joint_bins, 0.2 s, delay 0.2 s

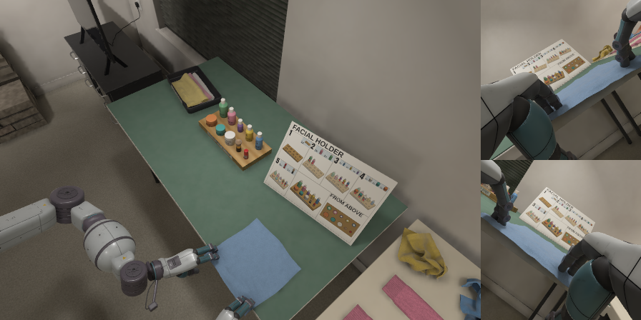R joints 46 50 -11 117 26 -42 28, 788 -339 -11, 56 8 -82, 81 14 57, 79, tips 21 7 153, 30 105 155, 6 109 154. L joints 96 22 -79 109 -5 -76 77, 796 -134 -11, 56 -10 -82, -81 15 -57, 81, tips 21 -7 153, 30 -108 155, 6 -109 154. Torso joints 279. Base. Camera 698 -482 1054, 37 48 -80, 79 -62 -1

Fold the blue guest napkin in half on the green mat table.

126 126 131 128 125 136 128 144 128 131 128 128 132 128 128 128 128 127 128 128 128 120 130 129 152 128 123 128 128 128 128 128 127 128 128 128 128 128
